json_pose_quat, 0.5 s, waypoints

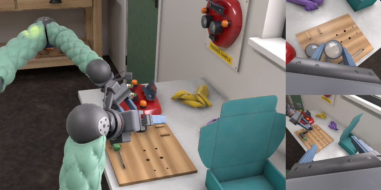R 653 7 1091, 44 79 -43, 87 -26 42, 110. L 586 364 886, 65 -20 -74, -29 -96 0, 55. Camera 741 -809 1608, -9 88 -47, 99 12 4
{"right": {"position": [0.653, 0.007, 1.091], "rotation": [0.155, -0.605, -0.589, -0.513], "gripper": 0.110}, "left": {"position": [0.586, 0.364, 0.886], "rotation": [0.053, 0.922, -0.139, 0.359], "gripper": 0.055}}

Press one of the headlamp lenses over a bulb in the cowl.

{"right": {"rotation": [0.155, -0.605, -0.589, -0.512]}, "left": {"position": [0.561, 0.502, 0.910], "rotation": [-0.035, 0.928, 0.084, 0.361], "gripper": 0.046}}
